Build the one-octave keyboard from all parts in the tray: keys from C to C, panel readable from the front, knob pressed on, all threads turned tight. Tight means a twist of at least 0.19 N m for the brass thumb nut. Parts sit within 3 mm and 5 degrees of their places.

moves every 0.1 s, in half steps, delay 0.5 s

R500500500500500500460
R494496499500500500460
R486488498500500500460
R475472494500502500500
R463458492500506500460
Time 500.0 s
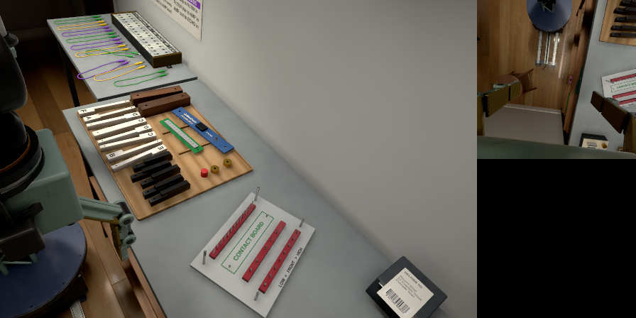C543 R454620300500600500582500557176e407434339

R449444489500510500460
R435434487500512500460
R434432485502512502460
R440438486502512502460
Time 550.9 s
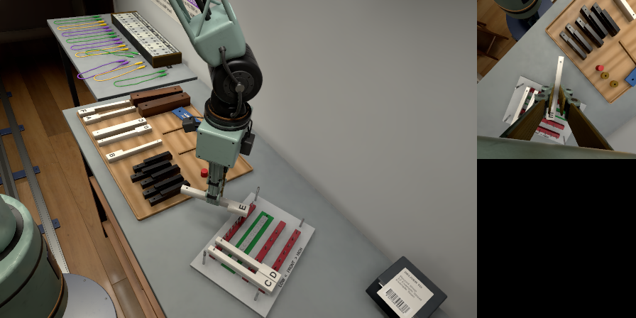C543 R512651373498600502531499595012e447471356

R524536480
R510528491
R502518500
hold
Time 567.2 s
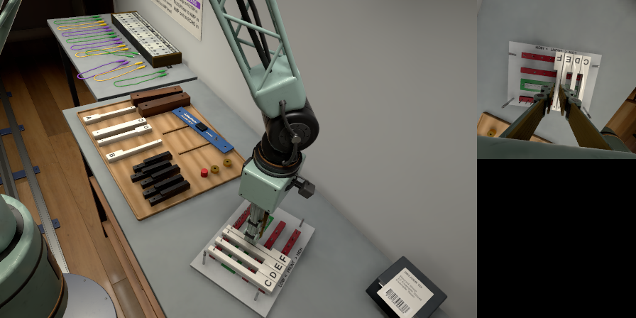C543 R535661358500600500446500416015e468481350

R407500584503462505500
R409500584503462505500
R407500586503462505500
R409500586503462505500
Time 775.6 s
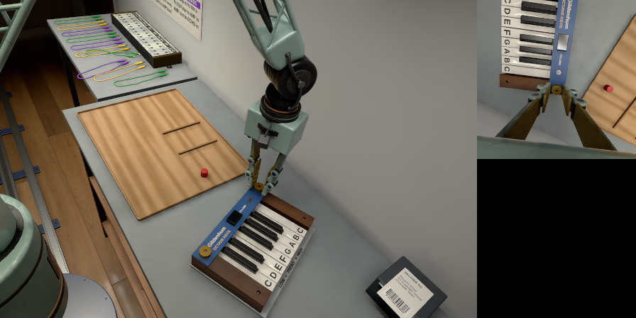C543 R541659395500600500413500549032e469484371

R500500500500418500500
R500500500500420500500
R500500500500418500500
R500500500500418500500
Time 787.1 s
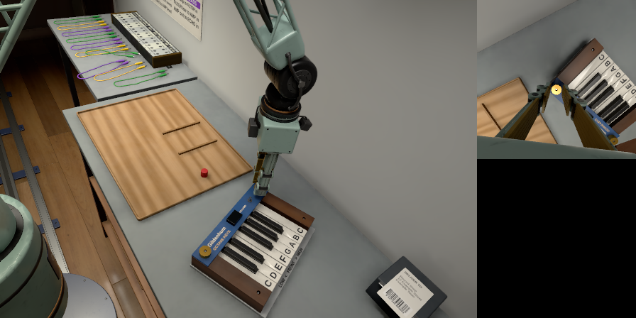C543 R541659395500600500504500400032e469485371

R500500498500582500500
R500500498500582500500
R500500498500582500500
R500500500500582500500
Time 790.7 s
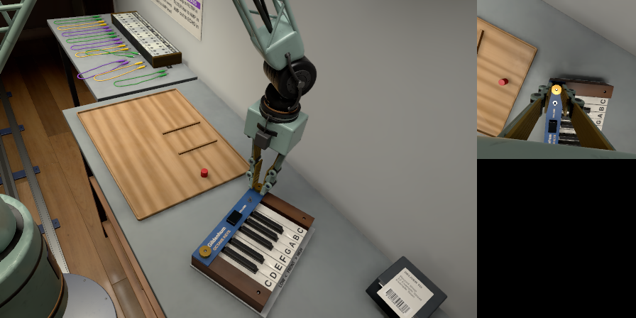C543 R541660395500600500577500436025e469485371

R500498500502430500508
R500498500500416500500
R500500500500416500500
R500502500500416500500
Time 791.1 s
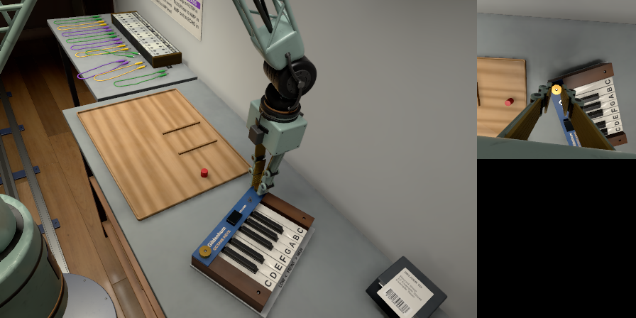C543 R541660395500600500551500414025e469485371

R500500500500416500500
R500500500500414500500
R500500500500414500500
R500500500500416500500
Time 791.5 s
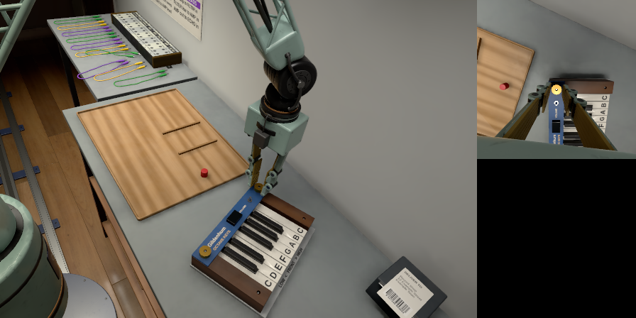C543 R541659395500600500581500441033e468484371

R500500500500416500500
R500500500498416500500
R500502500498416500500
R500500500500416500500
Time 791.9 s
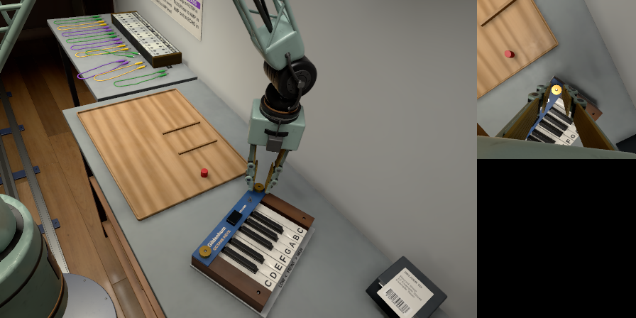C543 R541659395500600500600500500033e469484371

R500500498500418500500
R500500500500420500500
R500500502500420500500
R500500500500418500500
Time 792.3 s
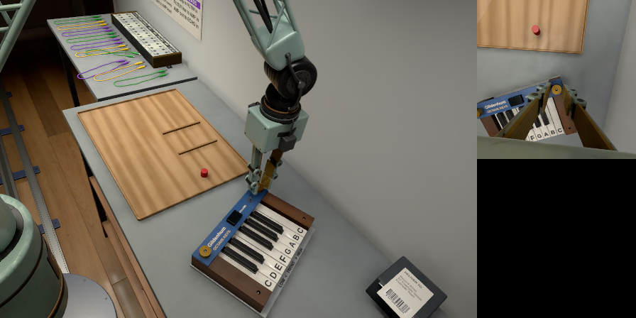C543 R541660395500600500581500559033e469485371

R500500500500418500500
R500500500500420500500
R500500500500420500500
R500500500500420500500
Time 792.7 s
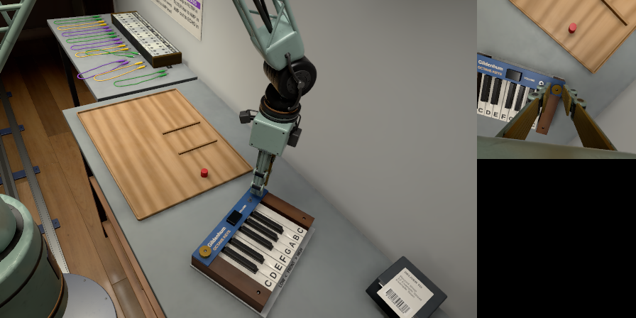C543 R541660395500600500532500595033e469485371

R500500500500420500500
R500500500500420500500
R500500500500420500500
R500502500500418500500
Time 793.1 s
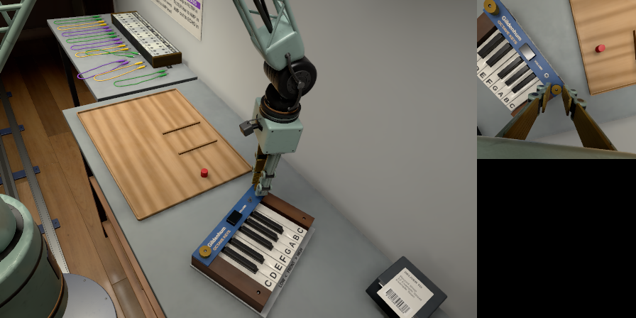C543 R541660395500600500473500596033e469485371

R500500500498418500500
R500500500500420500500
R500500500500420500500
R500500498500420500500
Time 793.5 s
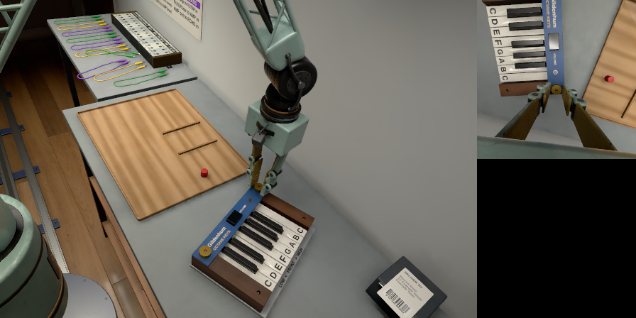C543 R541660395500600500423500564033e469485370

R500500500500420500500
R500500500500420500500
R500502500500418500500
R500500500500416500500
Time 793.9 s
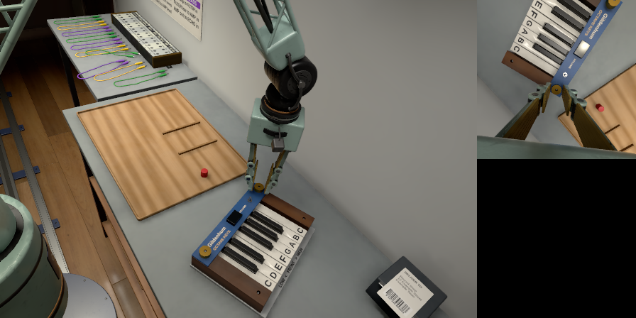C543 R541660395500600500400500509033e469485371

R500500500500416500500
R500500500500416500500
R500500500500416500500
R500500500502416500500
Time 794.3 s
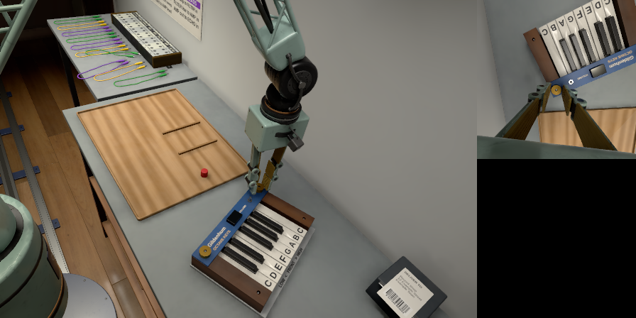C543 R541660395500600500413500451033e469485371

R500500500502422500487
R500500500500472500500
R500500500500536500500
R500500500500574500500
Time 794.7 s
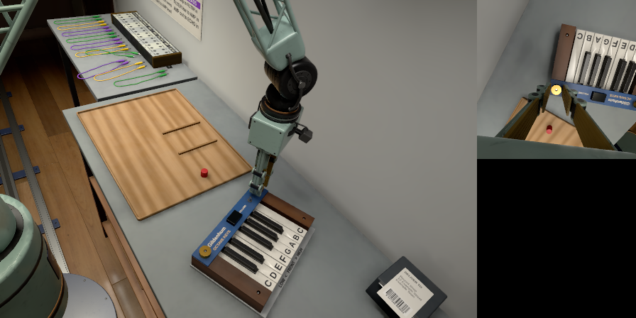C543 R541660395500600500458500409033e469485371

R500500500500584500500
R500500500500584500500
R500500500500584500490
R500500500500582500500
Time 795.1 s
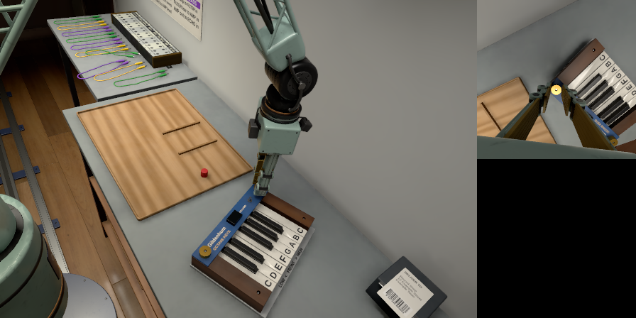C543 R541660395500600500503500400027e469485371

R500500500500568500500
R500500500500546500500
R500500500500532500500
R500500500500526500500
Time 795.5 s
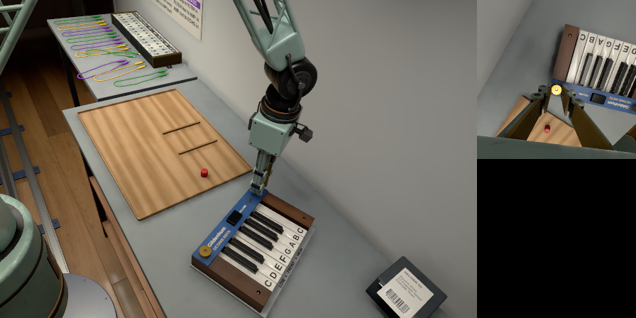C543 R541660395500600500448500414026e469485371

R500500500500526500500
R500500500500526500500
R500500500500528500500
R500500500500538500500
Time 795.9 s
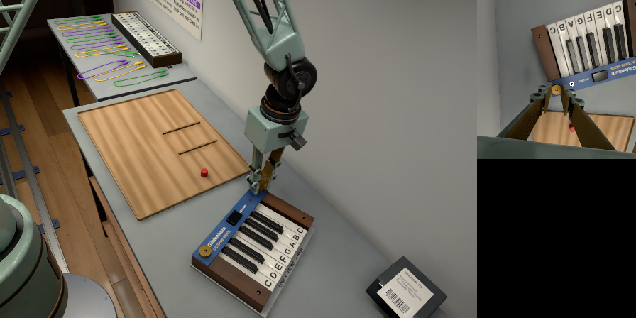C543 R541660395500600500414500449026e469485371

R500500500500558500500
R500500500500574500500
R500500500500582500500
R500500500500582500500
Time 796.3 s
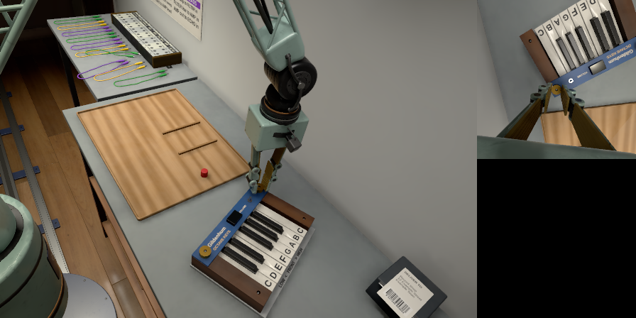C543 R541660395500600500406500467026e469485371

R498498500500582500500
R498498500500582500500
R498498500500576500500
R498498500500554500500
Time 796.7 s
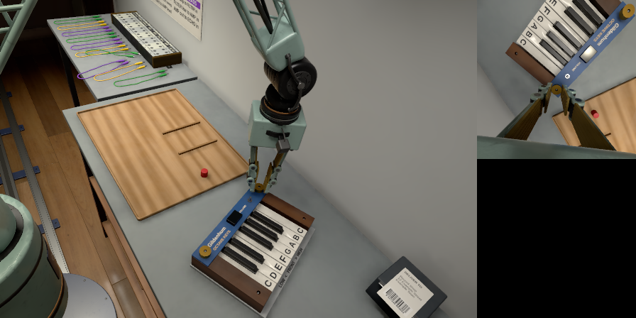C543 R541660395500600500400500507026e469485371

R498498500500536500500
R498498500500528500500
R498498500500526500500
R498498500500526500500
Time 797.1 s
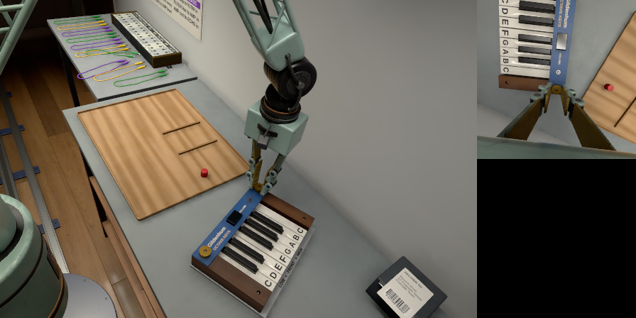C543 R541660395500600500423500563026e469485371

R498498500500528500500
R498498500500532500500
R498498500500548500500
R498498500500568500500
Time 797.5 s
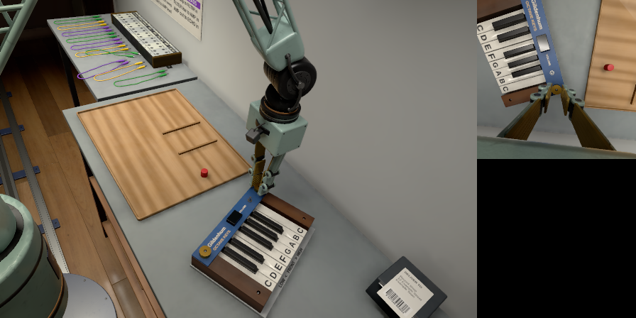C543 R541660395500600500447500585026e469485371

R498498500500566500500
R498498500500546500500
R498498500500532500500
R498498500500528500500
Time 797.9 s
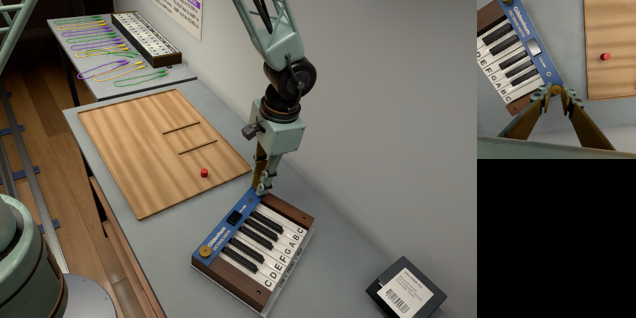C543 R541660395500600500467500594026e469485371

R498498500500526500500
R498498500500526500500
R498498500500526500500
R498498500500536500500
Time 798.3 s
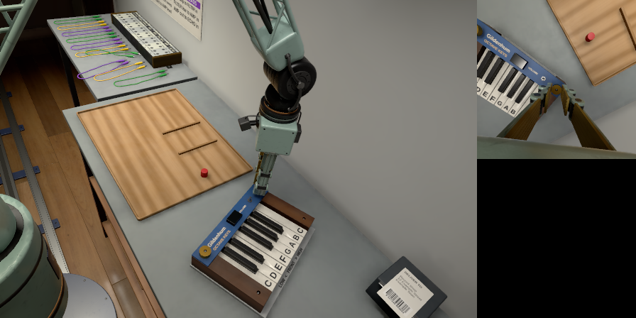C543 R541660395500600500509500600026e469485371

R498498500500558500500
R498498500500576500500
R498498500500582500500
R500498500500582500500
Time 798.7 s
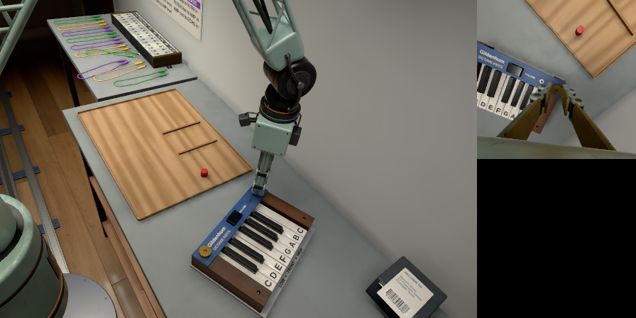C543 R541660395500600500529500596026e469485371

R500498500500582500500
R500498500500582500500
R500498500500582500500
R500498500502582500500
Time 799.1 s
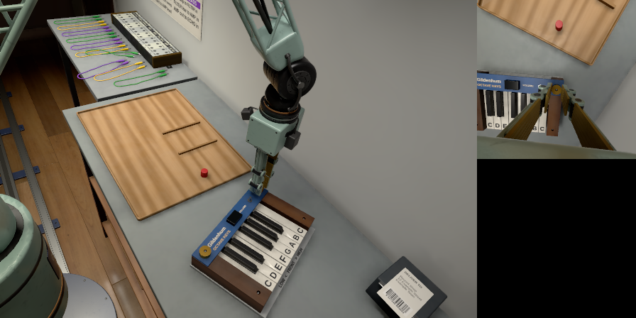C543 R541660395500600500565500576026e469485371

R500498500502580500500
R500498500500564500500
R500498500500542500500
R500498500500530500500
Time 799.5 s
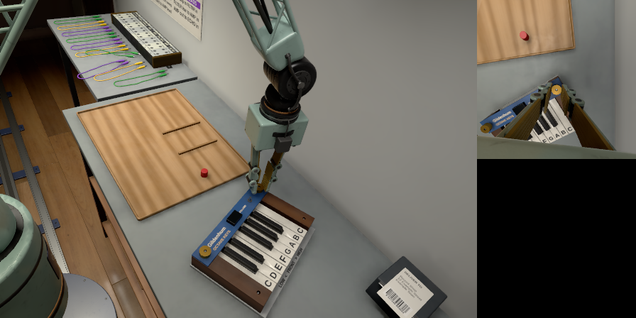C543 R541660395500600500597500525026e469485371

R500498500500528500500
R500498500500528500500
R500498500500526500500
R500498500500528500500
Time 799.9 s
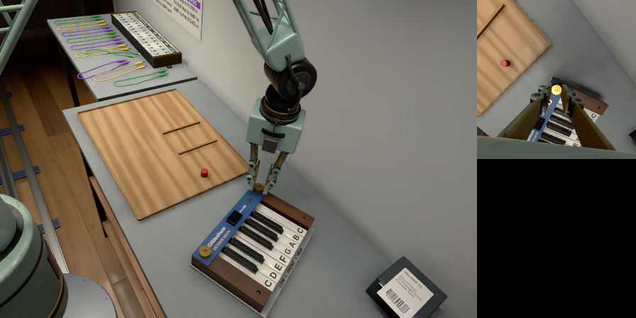C543 R541660395500600500595500470026e469485371

R500498500500544500500
R500498500500564500500
R500498500500564500500
R500498500500538500500
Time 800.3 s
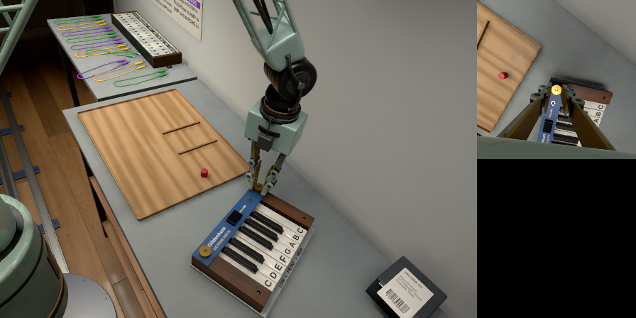C543 R541660395500600500587500450026e469485371

hold
hold
R500498500500466500510
R500498500500432500507
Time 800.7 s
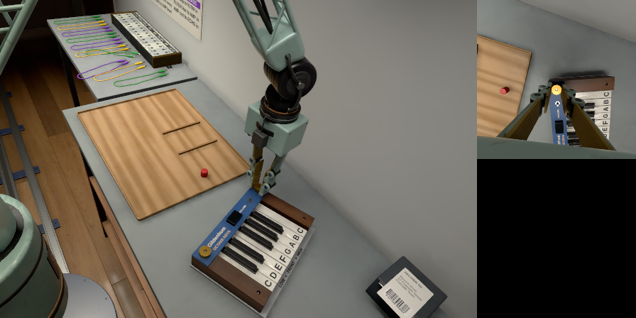C543 R541660395500600500566500424026e469485371

R500498500500418500500
R500500500500418500500
R500500500500418500500
R500500500500418500500
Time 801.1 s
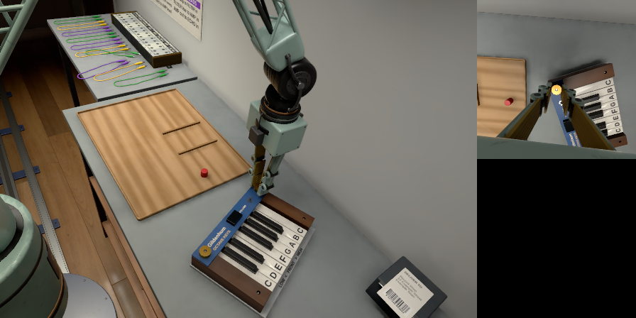C543 R541660395500600500552500415026e469485371

R500500500500418500500
R500500500500418500500
R500500500500418500500
R500500500500418500500
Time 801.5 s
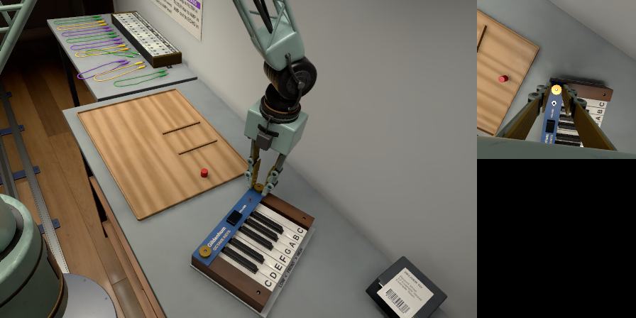C543 R541660395500600500589500454033e469485371

R500500500500418500500
R500500500500418500500
R500500500500418500500
R500500500500418500500
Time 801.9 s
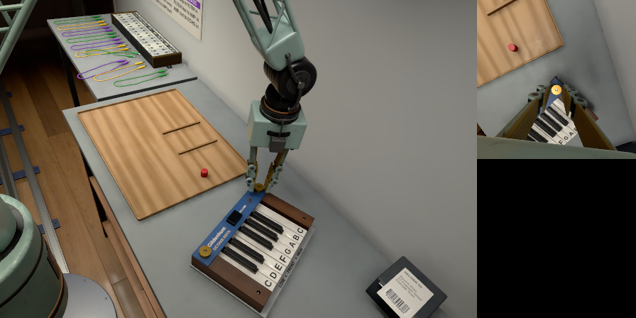C543 R541660395500600500599500513033e469485371

R500500500500418500500
R500500500498418500500
R500500500498418500500
R500500500500418500500
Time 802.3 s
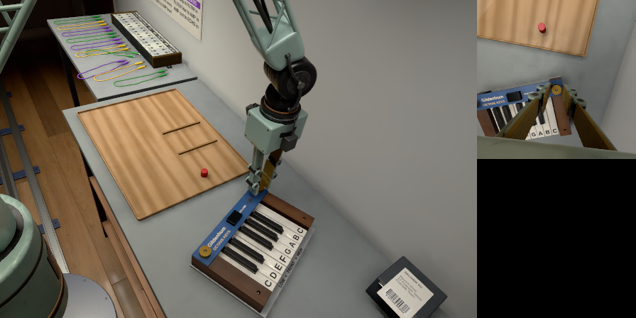C543 R541660395500600500574500567033e469485371

R500500500500418500500
R500500500500418500500
R500500500500418500500
R500500498500418500500
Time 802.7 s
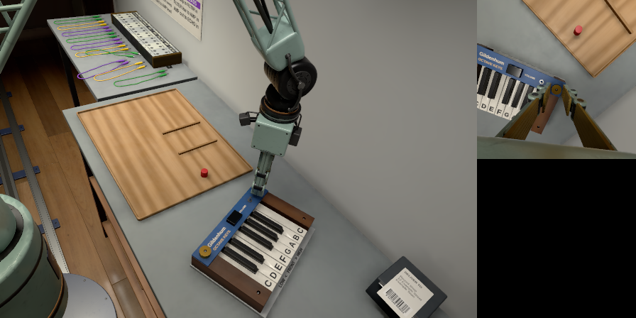C543 R541660395500600500522500598033e469485371

R500500500500418500500
R500500500500418500500
R500500500500418500500
R500500500500418500500
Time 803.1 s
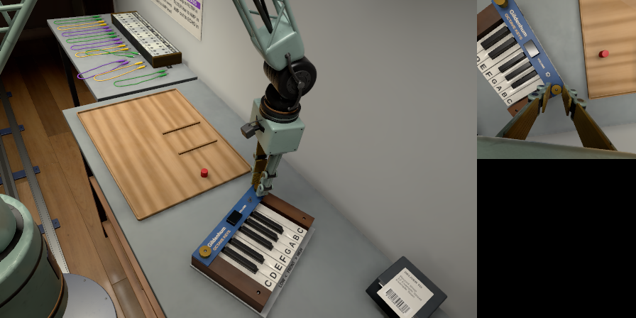C543 R541660395500600500462500592033e469485371

R500500500500420500500
R500500500500418500500
R500500500500418500500
R500500500500418500500
